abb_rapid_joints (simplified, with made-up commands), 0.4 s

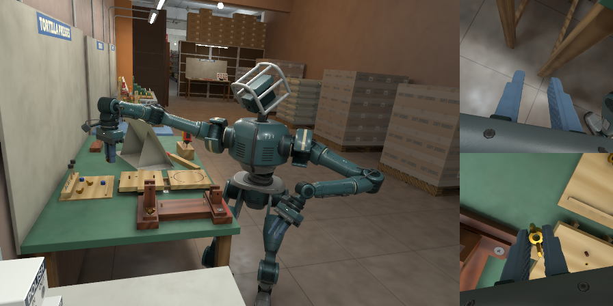R joints 123 57 -114 60 -77 103 20, 499 -499 995, 1 1 -100, -34 -94 -1, 15. L joints 62 66 -80 129 -121 52 22, 415 162 775, 40 -41 -82, -71 -70 0, 28. Torso joints 263. Base. Camera 1438 218 1387, -93 -24 -29, -27 96 8
T_ROB_R: MoveAbsJ [123.2,57.5,-113.6,59.6,-77.2,102.7,19.7], v10, fine, tool0;
T_ROB_R: g_MoveTo 15.0;
T_ROB_L: MoveAbsJ [62.2,66.2,-79.6,129.3,-120.6,52.0,22.0], v10, fine, tool0;
T_ROB_L: g_MoveTo 28.2;
Set_torso [263.4];
Set_base [0.0,0.0,0.0];

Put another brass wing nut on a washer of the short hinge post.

T_ROB_R: MoveAbsJ [122.2,52.3,-111.4,70.3,-73.0,100.4,-0.8], v300, fine, tool0;
T_ROB_R: g_MoveTo 10.3;
T_ROB_L: MoveAbsJ [62.2,66.3,-79.6,129.3,-120.7,51.9,22.0], v10, fine, tool0;
